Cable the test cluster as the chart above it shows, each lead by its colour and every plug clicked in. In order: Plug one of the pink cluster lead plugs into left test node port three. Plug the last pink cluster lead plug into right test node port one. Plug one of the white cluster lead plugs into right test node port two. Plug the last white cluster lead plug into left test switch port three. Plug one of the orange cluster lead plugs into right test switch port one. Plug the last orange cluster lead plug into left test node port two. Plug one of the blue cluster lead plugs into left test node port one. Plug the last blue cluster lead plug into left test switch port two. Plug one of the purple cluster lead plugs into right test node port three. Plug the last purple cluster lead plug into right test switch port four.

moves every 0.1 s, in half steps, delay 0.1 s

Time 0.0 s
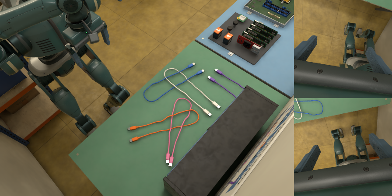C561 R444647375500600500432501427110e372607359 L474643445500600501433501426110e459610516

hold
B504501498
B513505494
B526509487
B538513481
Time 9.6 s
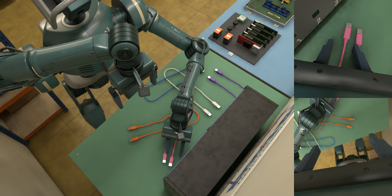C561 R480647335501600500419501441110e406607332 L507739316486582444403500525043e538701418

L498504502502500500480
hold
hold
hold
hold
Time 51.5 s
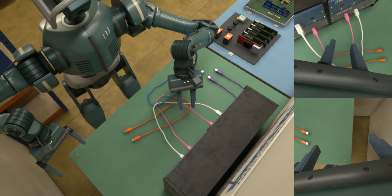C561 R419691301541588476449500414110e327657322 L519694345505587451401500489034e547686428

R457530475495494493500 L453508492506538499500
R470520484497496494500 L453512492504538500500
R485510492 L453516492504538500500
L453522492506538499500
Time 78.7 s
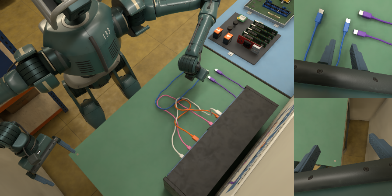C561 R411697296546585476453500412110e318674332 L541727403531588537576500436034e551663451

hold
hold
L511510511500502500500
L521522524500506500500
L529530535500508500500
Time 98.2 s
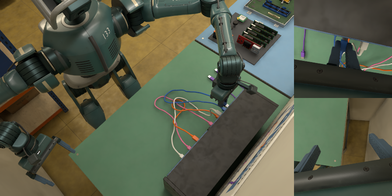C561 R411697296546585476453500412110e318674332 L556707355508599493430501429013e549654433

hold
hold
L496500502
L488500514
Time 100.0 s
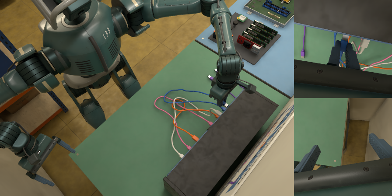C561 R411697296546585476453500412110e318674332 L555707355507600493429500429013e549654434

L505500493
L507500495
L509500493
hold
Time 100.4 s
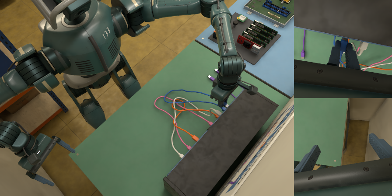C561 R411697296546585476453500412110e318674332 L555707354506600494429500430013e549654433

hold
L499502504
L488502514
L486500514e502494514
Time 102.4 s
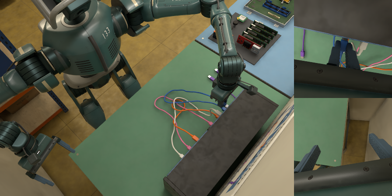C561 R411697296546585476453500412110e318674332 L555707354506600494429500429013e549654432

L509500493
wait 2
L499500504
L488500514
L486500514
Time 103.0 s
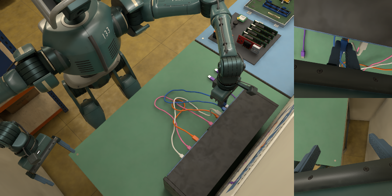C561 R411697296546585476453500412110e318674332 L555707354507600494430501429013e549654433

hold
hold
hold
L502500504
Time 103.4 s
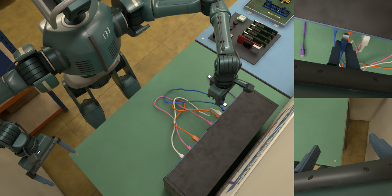C561 R411697296546585476453500412110e318674332 L554707356508599493430501429013e550654435

hold
L506502499
L507502495
L507500493
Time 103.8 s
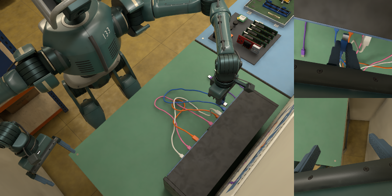C561 R411697296546585476453500412110e318674332 L554707356507600493430501429013e550654435

L507498493
L505500493
L505500493
L507500493
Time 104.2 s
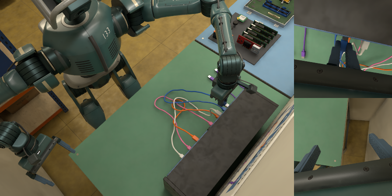C561 R411697296546585476453500412110e318674332 L556707355507600493430501429013e549654433

L507500493500500500500
L507498493
hold
hold
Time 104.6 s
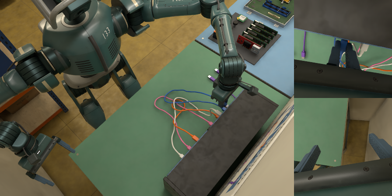C561 R411697296546585476453500412110e318674332 L556708354507600494429501429013e549654432

hold
L509496493
L515496488498500496500
L518496486496500497500e497490494
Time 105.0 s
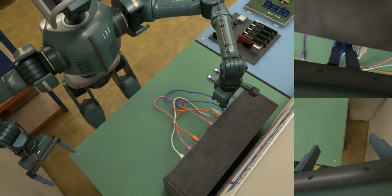C561 R411697296546585476453500412110e318674332 L557708353507600494429501429013e549654431

L520496483e497492492
L520496483495498495500
L520496483
L522496481491500491500
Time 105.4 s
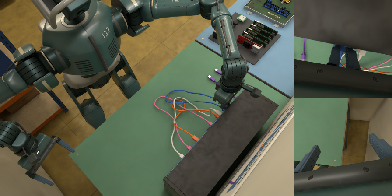C561 R411697296547585476453500412110e318674332 L558708352507600495429501429013e549654430

L520498481489500489500
hold
hold
L520496481491500493500
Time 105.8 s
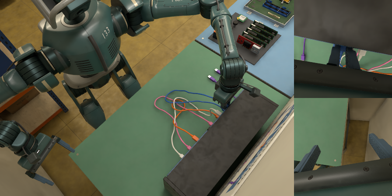C561 R411697296547585476453500412110e318674332 L558708352509599493429501429013e549654431

hold
L520496483
L515496488493500495500
L507496495496500497500
L502494500498500498500
L498494502498500500500
L499494504
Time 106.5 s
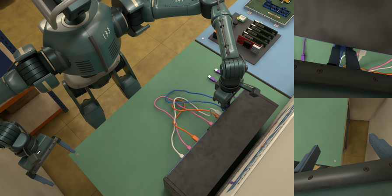C561 R411697296546585476453500412110e318674332 L558708352508599493429501429013e549654432

L498494502500500500500
hold
hold
L499494504500500500521
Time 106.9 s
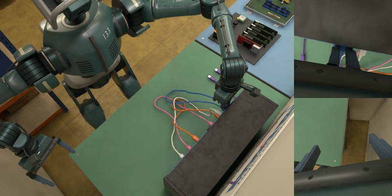C561 R411697296546585476453500412110e318674332 L558708352508599493429500429013e549654432

hold
hold
hold
L498498500
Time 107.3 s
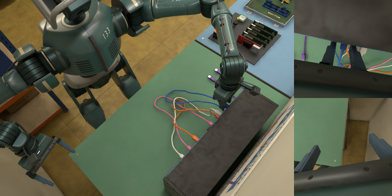C561 R411697296546585476453500412110e318674332 L558707353508599493429500429034e549654432

L495476505
L491450511500502500500
L490440517498514498500
L492446519498528498500
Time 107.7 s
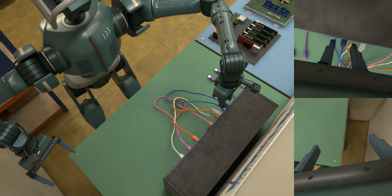C561 R411697296546585476453500412110e318674332 L556700354508599492428500430034e549651434

L499466520498536498500
L502484516498538498500e501494526
L504494516496538499500
L504496514496540499500
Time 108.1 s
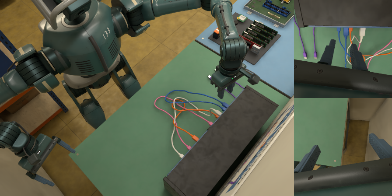C561 R411697296546585476453500412110e318674332 L556694358507599489414500448034e549650439

L506496515496540499500
L506496513496538499500
L504496514496538499500
L504496516496538499500
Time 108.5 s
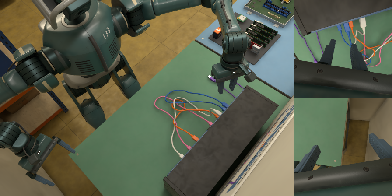C561 R411697296546585476453500412110e318674332 L557693361504599484403500475034e550651444

L504496516496540499500
L504496516496540500500
L502496514496538500500
L504494516496538500500e498498518
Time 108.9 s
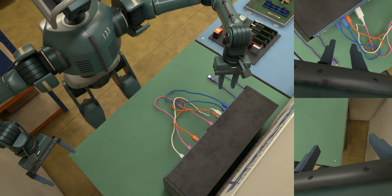C561 R411697296546585476453500412110e318674332 L558692364499598480400500504034e550653448

L502496516496540500500
L504494516496540500500
L504496516496538500500
L504496516496538500500
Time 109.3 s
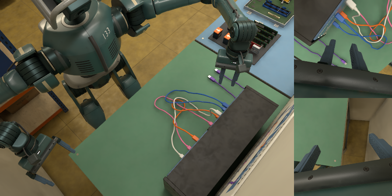C561 R411697296546585476453500412110e318674332 L559691368492597478407500536034e550654452

L502500516496540502500
L502502518496540502500
L504506518496538502500
L502508516496538502500
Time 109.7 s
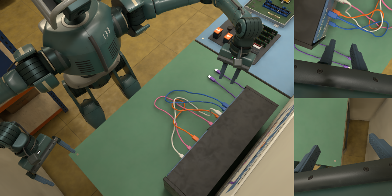C561 R411697296546585476453500412110e318674332 L559691372484596479421500561034e550656454

L502512516498540502500
L504514518498540502500
L502516518496538502500
L502520518497538504500e500502502
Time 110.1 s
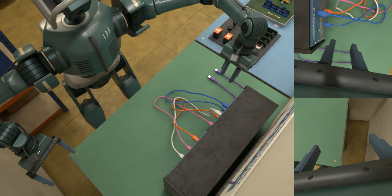C561 R411697296546585476453500412110e318674332 L560694375476596483442500581034e550658455

L504522520499540504500
L504524518498540502500
L504526518498538502500
L502526520499538504500
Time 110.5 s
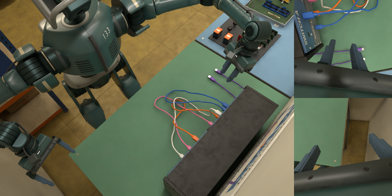C561 R411697296546585476453500412110e318674332 L561698379470595488464500593034e550659454

L504526520500540504500
L504526520500540504500
L504526520500538504500
L504526520500538504500
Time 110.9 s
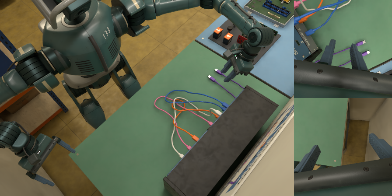C561 R411697296546585476453500412110e318674332 L561704383464593499496500600034e551662452

L504526520500540502500
L504526520500540504500
L506526519500538504500e501502490
L507526521500538504500e501502492
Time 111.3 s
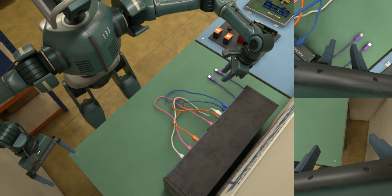C561 R411697296546585476453500412110e318674332 L562709387463592508521500598034e551663451

L506524519500540504500e501506490
L506526519502540504500e500506488
L507528521502538502500
L505528522502538502500
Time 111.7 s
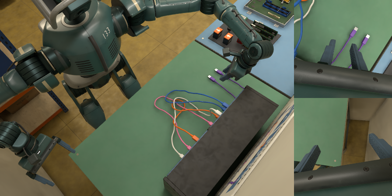C561 R411697296546585476453500412110e318674332 L564715392464591520549500587034e551664448

L501538524502536502500
L495546523502532502500
L492544519500524502500
L492534513500514500500
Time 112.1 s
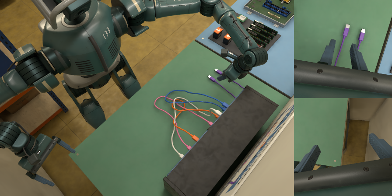C561 R411697296546585476453500412110e318674332 L564722396469590530570500572034e551666448

L495520509
hold
L500500500500500500500
hold
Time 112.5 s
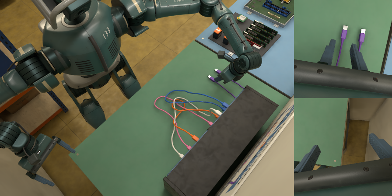C561 R411697296546585476453500412110e318674332 L563727399471590532574500567034e551668450

L498502500500500500489
L493520509
L488538518
L484548520
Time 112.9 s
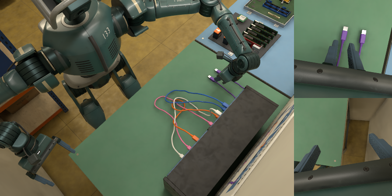C561 R411697296546585476453500412110e318674332 L561731400471590533574500567023e551669452

L484546518500498500500
L488538514
L491526509e499498508
L495514507e500498502
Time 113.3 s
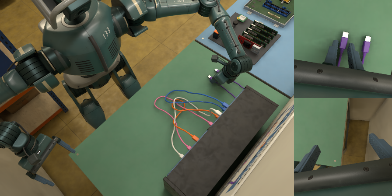C561 R411697296546585476453500412110e318674332 L559739403471590532574500568023e550671454

L498504502
hold
hold
L498504502500500502477
hold
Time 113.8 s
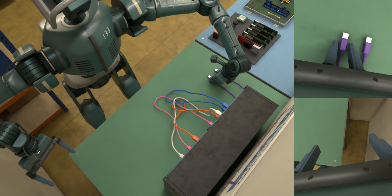C561 R411697296546585476453500412110e318674332 L558739403471590532574500568023e550671454

hold
L496504499
L498500498
L503480492
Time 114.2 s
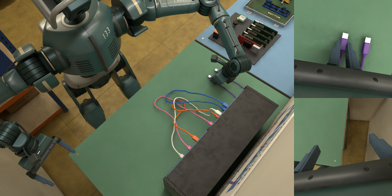C561 R411697296546585476453500412110e318674332 L559739404471590532574499568013e550671454

L510450487
L520418479
L523400475
Re500498500 L522392469e502464469
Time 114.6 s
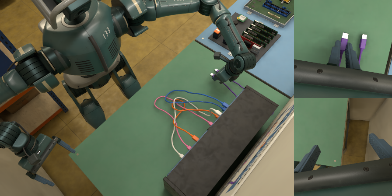C561 R411697296546585476453500412110e318674332 L561727400470590532574500568013e551667452

L516396468500496500500e502464466
L500416464500482500500e500468470
L483442462500470500500e499466476
L469472464502462500500
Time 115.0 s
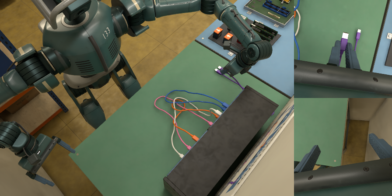C561 R411697296546585476453500412110e318673332 L564709394469590530570500572013e551662446

L463490464500460500500
L459498465500460500500
L462500467500460500500
L462500467500460500500
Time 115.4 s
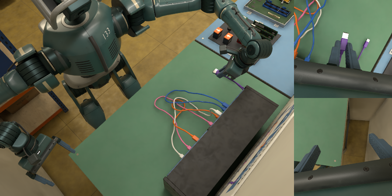C561 R411697296546585476453500412110e318674332 L555705385461590519544499590013e551659445

L462500467498460502500
L462498467500462502500
L462498467500462500500e499492508
L462498467500460500500
